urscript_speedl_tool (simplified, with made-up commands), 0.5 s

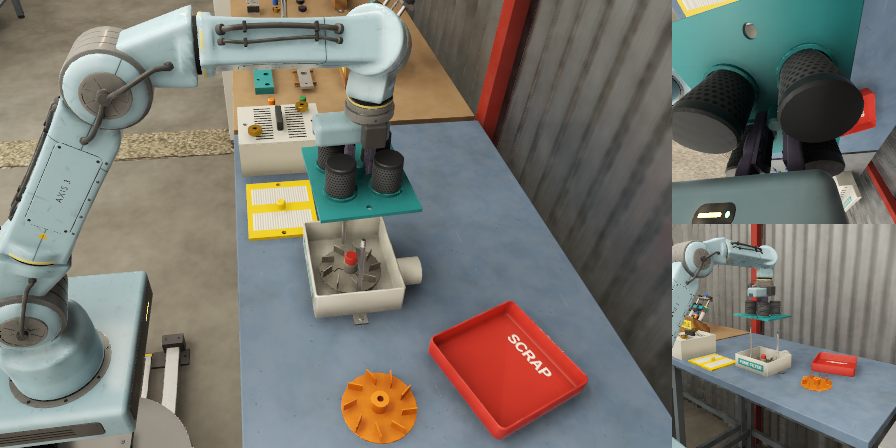R 58 479 650, 0 100 0, 98 0 20, 17. Base. Camera 715, 2 68 73, 100 -3 0

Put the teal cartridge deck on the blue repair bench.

speedl(in_tool([0.197, 0.074, 0.015, 0.01, 0.00, -1.01]), a=5)
rq_move(255)
set_base([0.000, 0.000, 0.000])
